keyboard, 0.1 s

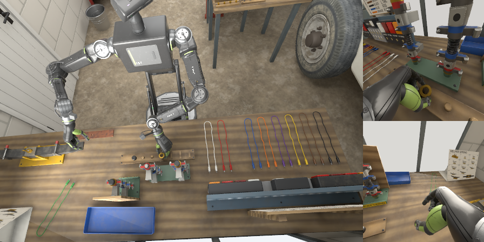R -643 959 319, 37 90 -24, -53 -1 -85, 27, tips 15 17 124, 15 76 125, 6 44 74, -10 40 66, -21 39 60. L -237 1125 285, -28 89 -36, -79 0 61, 16, tips 15 -24 124, 15 -68 125, 6 -43 71, -10 -40 64, -21 -40 57. Base. Camera 1167, -10 91 41, 99 11 0

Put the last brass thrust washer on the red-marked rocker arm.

L> a2 r18 s1 x15
